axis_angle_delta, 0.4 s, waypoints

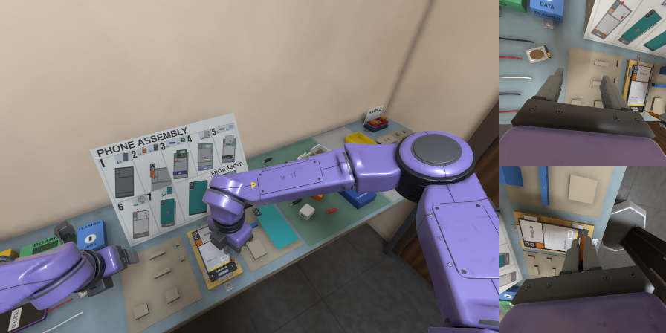R 441 -44 895, 0 0 -100, -81 -59 0, 11. L 456 224 909, 49 -3 -87, 22 -96 15, 70. Base. Camera 132 -19 1451, 73 -17 -66, -22 -97 0

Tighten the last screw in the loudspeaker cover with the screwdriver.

right position: 0.1 0.3 0.0; rotation: 0.00 0.00 1.00 58.7; gripper: 0.0
left position: 0.0 0.0 0.0; rotation: -0.88 0.47 0.12 0.1
base: 0.0 0.0 0.0
